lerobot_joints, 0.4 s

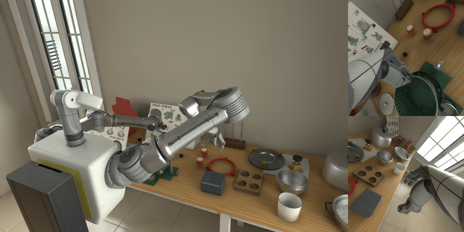R joints 114 75 -112 109 -92 99 -42, 522 -362 340, 0 1 -100, 1 -100 -1, 69, tips 12 8 134, 26 93 135, 7 93 135, -11 44 71. L joints 73 30 -73 89 64 -75 55, 680 9 152, -32 11 -94, -89 31 34, 0, tips 17 -41 135, 26 -55 136, 6 -57 134, -12 -47 60. Torso joints 776. Base. Camera -455 -686 995, 80 43 -43, 44 -89 -6
{"right_j1.pos": 114.1, "right_j2.pos": 74.6, "right_j3.pos": -111.8, "right_j4.pos": 109.1, "right_j5.pos": -91.8, "right_j6.pos": 99.1, "right_j7.pos": -42.0, "right_grip.pos": 67, "right_thumb_x.pos": 11.5, "right_thumb_y.pos": 7.7, "right_thumb_z.pos": 134.2, "right_index_x.pos": 26.0, "right_index_y.pos": 93.1, "right_index_z.pos": 135.4, "right_middle_x.pos": 6.7, "right_middle_y.pos": 93.4, "right_middle_z.pos": 135.4, "right_ring_x.pos": -10.6, "right_ring_y.pos": 43.6, "right_ring_z.pos": 70.9, "left_j1.pos": 73.3, "left_j2.pos": 30.5, "left_j3.pos": -73.3, "left_j4.pos": 88.8, "left_j5.pos": 64.5, "left_j6.pos": -75.2, "left_j7.pos": 54.7, "left_grip.pos": 0, "left_thumb_x.pos": 17.0, "left_thumb_y.pos": -41.5, "left_thumb_z.pos": 134.5, "left_index_x.pos": 25.7, "left_index_y.pos": -54.6, "left_index_z.pos": 135.8, "left_middle_x.pos": 5.8, "left_middle_y.pos": -56.6, "left_middle_z.pos": 134.1, "left_ring_x.pos": -11.5, "left_ring_y.pos": -46.9, "left_ring_z.pos": 60.2, "t1.pos": 775.9, "forward.pos": 0.0, "left.pos": 0.0, "turn_left.pos": 0.0}

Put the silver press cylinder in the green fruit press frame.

{"right_j1.pos": 114.1, "right_j2.pos": 74.6, "right_j3.pos": -111.8, "right_j4.pos": 109.1, "right_j5.pos": -91.7, "right_j6.pos": 99.1, "right_j7.pos": -42.0, "right_grip.pos": 67, "right_thumb_x.pos": 11.6, "right_thumb_y.pos": 8.1, "right_thumb_z.pos": 134.1, "right_index_x.pos": 25.9, "right_index_y.pos": 93.2, "right_index_z.pos": 135.4, "right_middle_x.pos": 6.6, "right_middle_y.pos": 92.7, "right_middle_z.pos": 135.4, "right_ring_x.pos": -10.6, "right_ring_y.pos": 43.7, "right_ring_z.pos": 70.6, "left_j1.pos": 72.5, "left_j2.pos": 30.3, "left_j3.pos": -73.8, "left_j4.pos": 89.3, "left_j5.pos": 62.5, "left_j6.pos": -74.3, "left_j7.pos": 55.7, "left_grip.pos": 0, "left_thumb_x.pos": 18.0, "left_thumb_y.pos": -57.5, "left_thumb_z.pos": 129.5, "left_index_x.pos": 24.1, "left_index_y.pos": -48.8, "left_index_z.pos": 134.2, "left_middle_x.pos": 6.2, "left_middle_y.pos": -51.2, "left_middle_z.pos": 131.4, "left_ring_x.pos": -11.5, "left_ring_y.pos": -47.0, "left_ring_z.pos": 60.2, "t1.pos": 775.9, "forward.pos": 0.0, "left.pos": 0.2, "turn_left.pos": 0.0}
